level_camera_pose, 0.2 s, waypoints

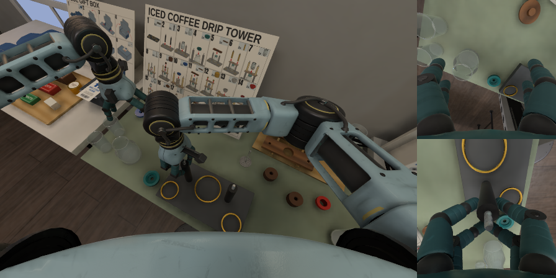R -84 460 197, 1 100 -3, -48 -2 -88, 18, tips 19 -16 130, 19 18 131, -19 4 126, -19 -6 127. L -239 394 341, 0 100 0, 100 0 0, 112, tips 19 66 131, 19 -66 131, -19 -66 131, -19 66 131. Base. Head 0 58. Camera 1335, 0 85 53, 100 0 0
R479615299501600497452498412018t500500500i500500500m500500500r500500500 L440599335500600500600500500112t500500500i500500500m500500500r500500500 B500500500 E500500

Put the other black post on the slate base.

R481615301500600497413498451003t500522490i498463477m500478486r500522486 B500499501 E499499
